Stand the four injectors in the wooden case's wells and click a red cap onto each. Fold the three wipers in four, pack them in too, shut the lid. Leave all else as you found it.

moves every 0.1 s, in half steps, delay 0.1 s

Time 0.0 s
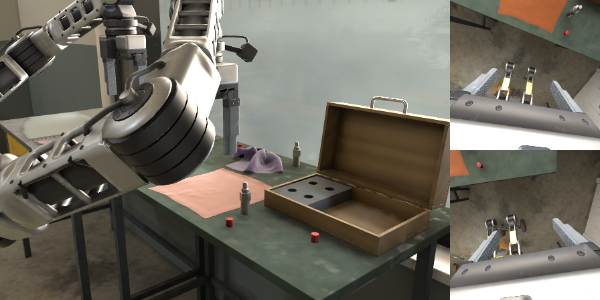C516 R490550418500600500569500428110e483528355 L444541485500600500569500428110e385519509

hold
B504500505
B516500516
B531501531
R503502506 B544502545
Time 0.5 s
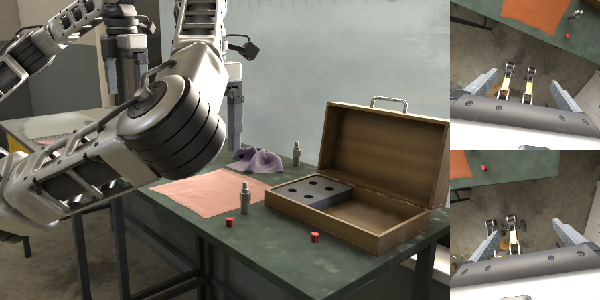C516 R494550428500600501573500431110e490528364 L445541493500600500573500431110e385519514

L500502506 B552503554
R500500503 B556503558
B556503558
B551502553
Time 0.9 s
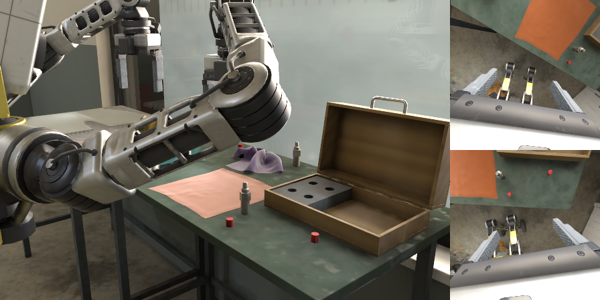C516 R506550472500600500584500446110e512528403 L446541526500600500585500447110e383519533

B542502544
B529501531
B514500515
R500498494 L500498494 B506500498
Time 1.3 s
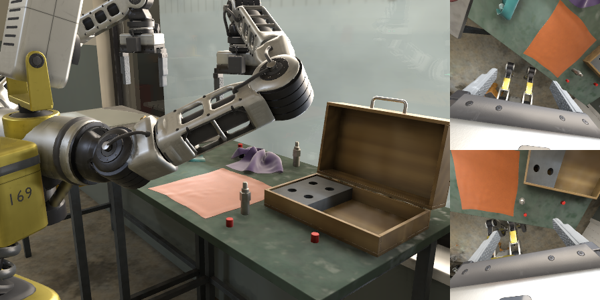C516 R509551491500600500588500453110e522528427 L445541540500600500588500453110e380519543

B511500480
B524499464
R503504503 L504502504 B537498451
L504502501 B545498441
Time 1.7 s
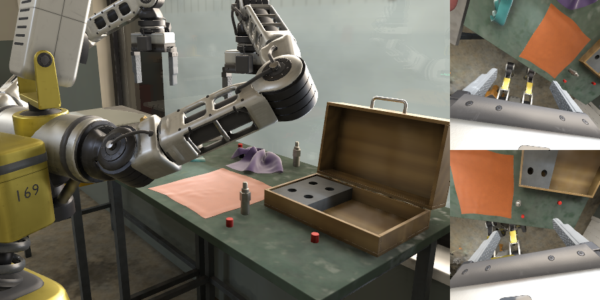C516 R517550487500600500583500445110e524528423 L458541542500600500583500445110e395519553

R501500499 B549498434
B550497432
L503500500 B549497434
B544497440
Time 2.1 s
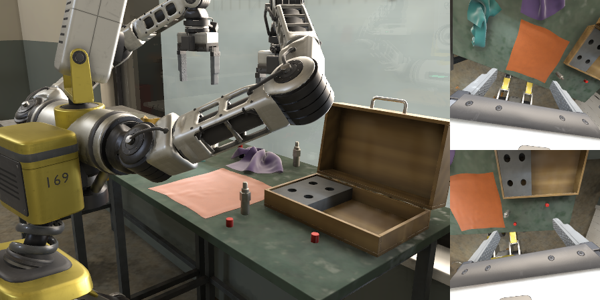C516 R534550480500600500570500429110e529529416 L488541546500600500571500429110e428519569

B536498450
B526499464
L496500499 B514500480
R499500501
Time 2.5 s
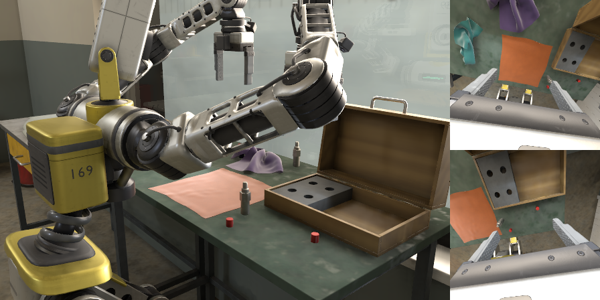C516 R544550475500600500562500421110e530529412 L506541546500600500562500421110e448519576

L496498502
R499500501 L499498501
hold
hold
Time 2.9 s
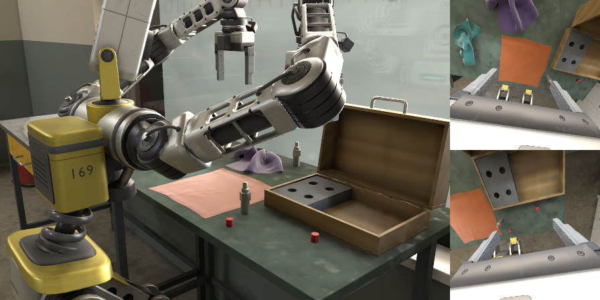C516 R543550475500600500562500421110e530528412 L505541546500600500562500422110e448519576

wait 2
R500502500 L500502500
Re501494496 Le499494507
Re501488493 Le498488511
Re503486491 Le499486513
Re503486491 Le498486514
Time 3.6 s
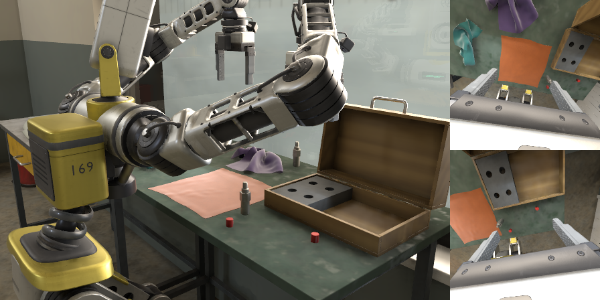C516 R543551475500600500562500421110e531526411 L505541546500600500562500422110e448517578

Re503482491 Le499482516
Re502480489 Le499480516
Re502478489 Le499478516
Re501476490 L500502500e499478516
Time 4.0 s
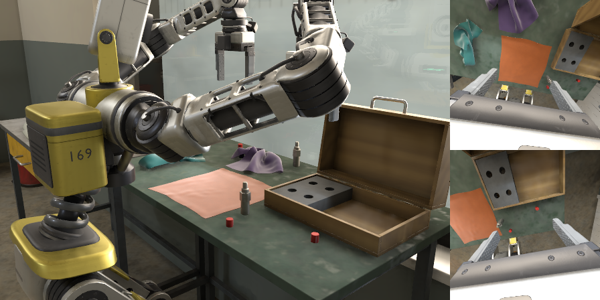C516 R543551475500600500562500421110e531522409 L505541546500600500562500422110e447512581

Re501476490 Le498478514
Re501478490 Le499480513
Re501478493 Le500480511
Re501478493 L500500500e499482510
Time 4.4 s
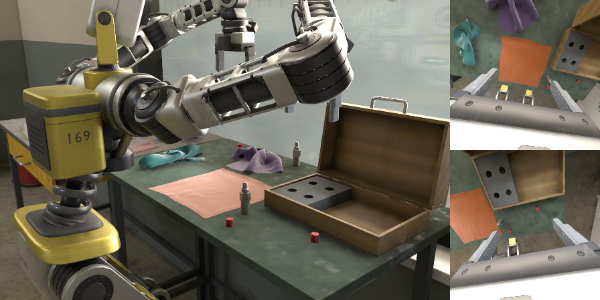C516 R543551475500600500562500421110e531517407 L505541546500600500562500422110e447508584

Re500480494 Le500482508
R500498500e501484496 Le499486507
Re500488497 L500498500e500490506
Le500492503
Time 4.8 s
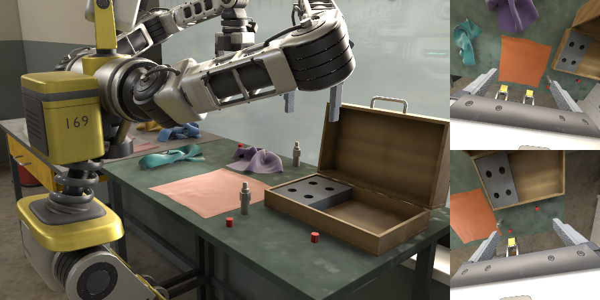C516 R543551475500600500562500421110e531513406 L505541546500600500562500422110e447505585

hold
hold
hold
hold
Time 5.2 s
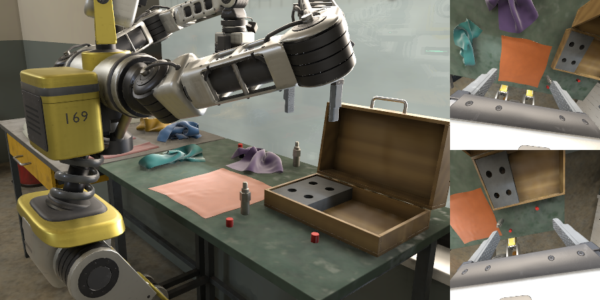C516 R543551475500600500562500421110e531513406 L505541546500600500562500422110e447504586

R490510505500500500496
R479522514500500500488
R467536521
R457548526500500500491
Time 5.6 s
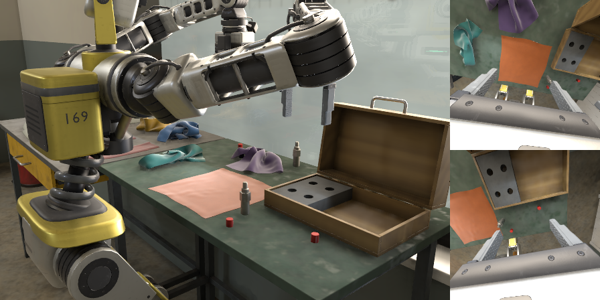C516 R539555478500600500562500421098e532513407 L505541546500600500562500422110e447504586

R449558529
R443562532500500500490
R442564533
R443564535501500501491e517488543
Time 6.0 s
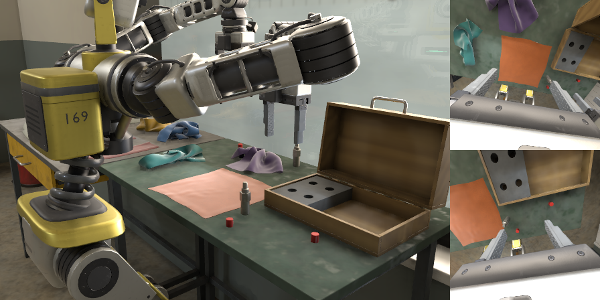C516 R526570485500600500562500421070e536513413 L505541546500600500562500422110e447504585

R442564536
R443562535500500500493
R449556529
R458544524503500500497
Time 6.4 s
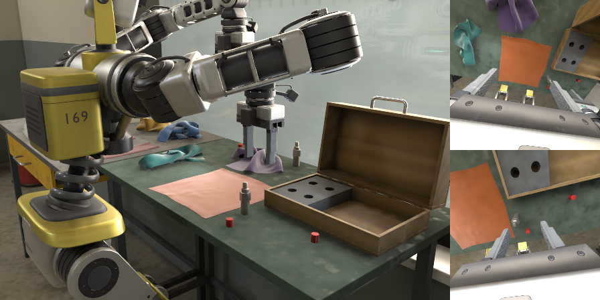C516 R515582492500600499562499421063e540511427 L505541546500600500562500422110e447504585

R470532518
R481524512
R489512506
hold
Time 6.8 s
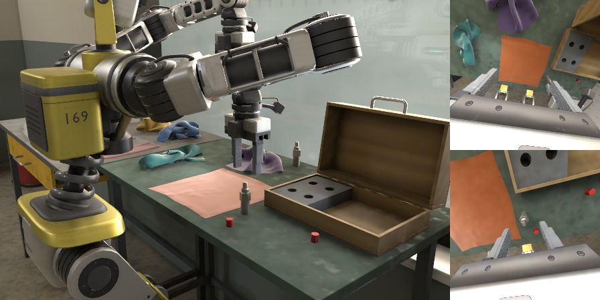C516 R511588495500600500562500421060e542512433 L505541546500600500562500422110e447504586

R500500500
hold
R500500500499500501503
R500504500500496500500
R500508500500492500493
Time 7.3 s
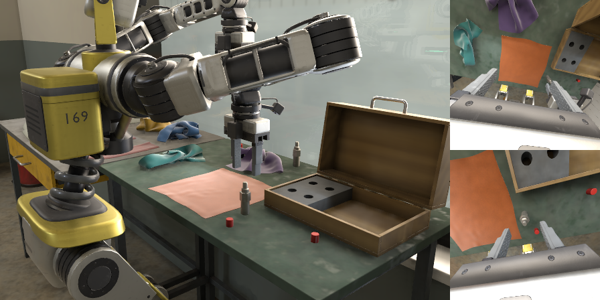C516 R510588495500600500562500421063e542512433 L505541546500600500562500422110e447504586

R500514500500488500500
R500518500500484500491
R500522500500480500500
R500524500500480500497e502502510
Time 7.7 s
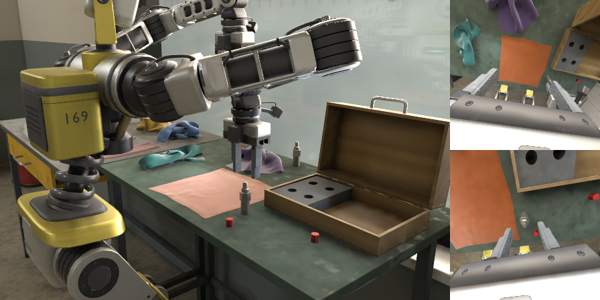C516 R510591495500600500570500428052e543514434 L505541546500600500562500422110e447504586

R500532500500482500500e502508515
R501538501500486500500
R500542500500492500500
R500540500501498499497
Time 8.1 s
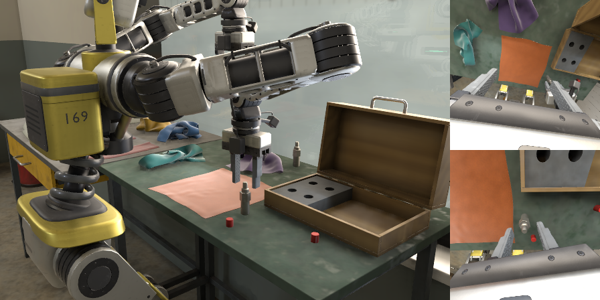C516 R510599495500600500578500437049e544517437 L505541546500600500562500422110e447504586

R500532500
R500522500500500500500
R500512500
hold
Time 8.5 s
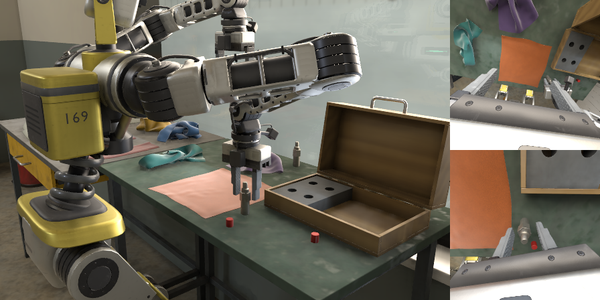C516 R510605495500600500578500438046e545520439 L505541546500600500562500422110e447504586

hold
hold
R500500500500500500460
R500500500500500500460
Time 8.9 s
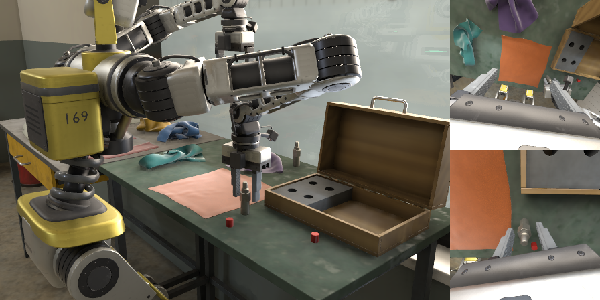C516 R510605495500600500578500438023e545520439 L505541546500600500562500422110e447504586

R500500500500500500475
hold
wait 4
R500484500
R501466499
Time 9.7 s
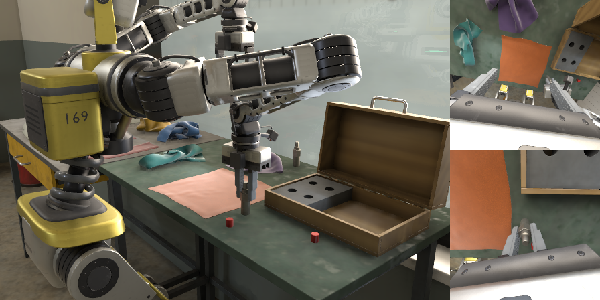C516 R510604495500600500578500438023e545520439 L505541546500600500562500422110e447504586

R504446501
R510436504
R526442508500504500500
R546456512500508500500e491478481
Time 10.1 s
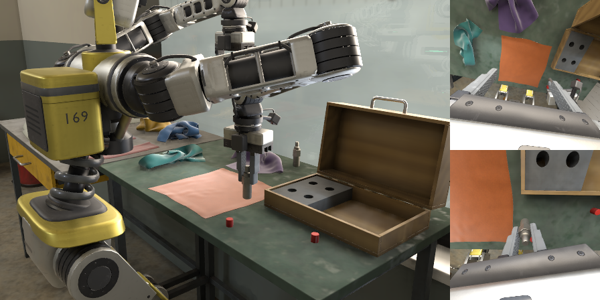C516 R513592496500600501578500437023e543514433 L505541546500600500562500422110e447504586

R567474519500510500500
R583490522500512500500
R589498525500512500500
R592498525499512499500
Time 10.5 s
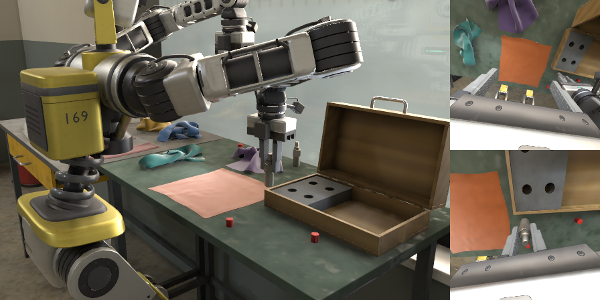C516 R530589500499600500572501431023e542514431 L505541546500600500562500422110e447504586

R590498523499514499500
R589498525501514499500e504502520
R589498525501512499500e504500525
R587500524501512499500e504502531
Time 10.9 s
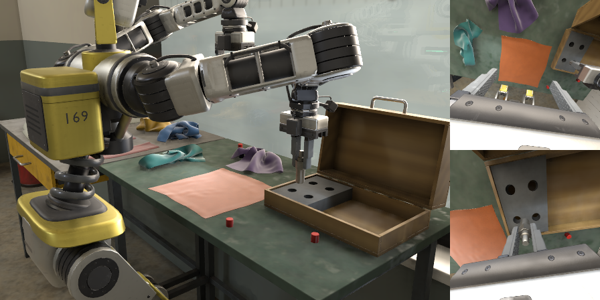C516 R550588505500600500565500424023e543515436 L505541546500600500562500422110e447504586

R573508521501510499500
R557514518
R542518514
R527516509
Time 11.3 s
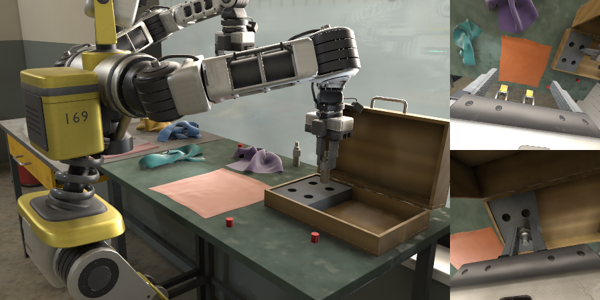C516 R563591509500600500561501421023e544518442 L505541546500600500562500422110e447504586

R513508504
R504502501
hold
hold
hold
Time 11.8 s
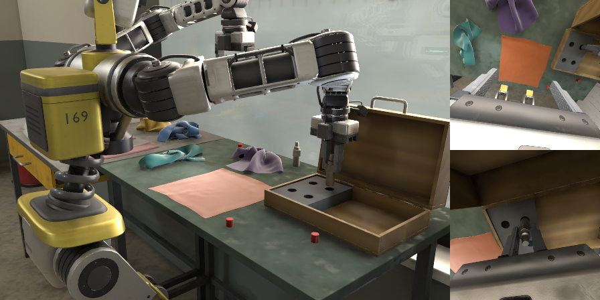C516 R565593509500600501561500421023e545518443 L505541546500600500562500422110e447504586

hold
R497498500
hold
hold
R500498500
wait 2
R500500500
R501506499
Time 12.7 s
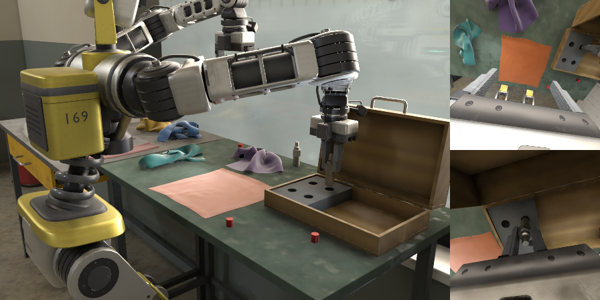C516 R565593510500600501561500421023e545518443 L505541546500600500562500422110e447504586

R501510499
R501512499
R500510500
R499510501
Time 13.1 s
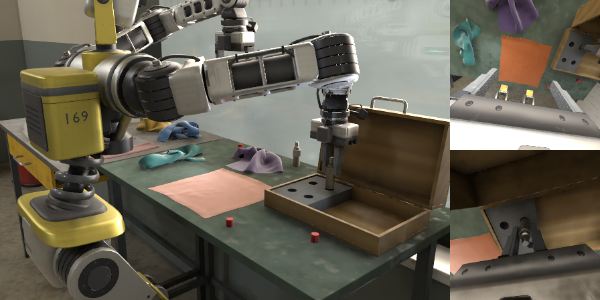C516 R565595509500600501561500421023e545520443 L505541546500600500562500422110e447504586

R499510501
R500510500
R501510499
R500510500
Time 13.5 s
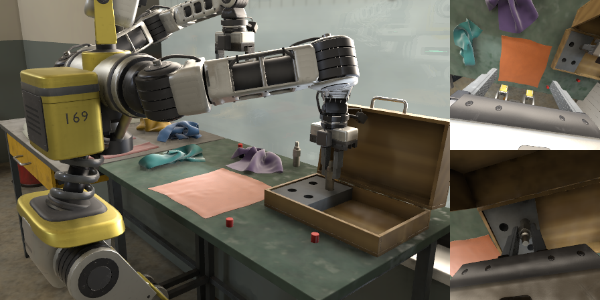C516 R565598509500600501561500421023e545521443 L505541546500600500562500422110e447504586

R500510500
R500510500
R500510500
R500510500
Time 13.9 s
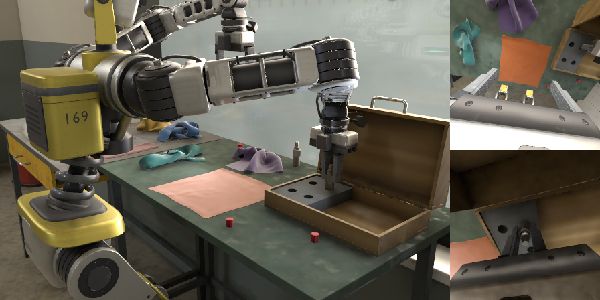C516 R565600509500600501561500421023e545522444 L505541546500600500562500422110e447504586

R499512499
R499512499
R500510500
R500508500
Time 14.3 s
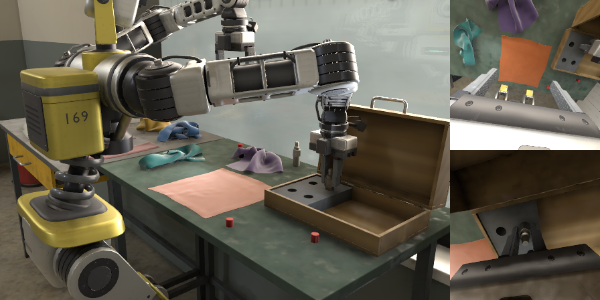C516 R565603509500600501561500421023e545523444 L505541546500600500562500422110e447504586

R500506500
hold
hold
R500500500
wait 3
R500500500500500500519
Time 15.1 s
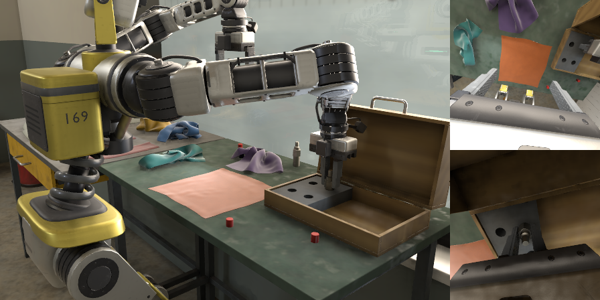C516 R565603509500600501561500421023e545523444 L505541546500600500562500422110e447504586

hold
hold
hold
hold
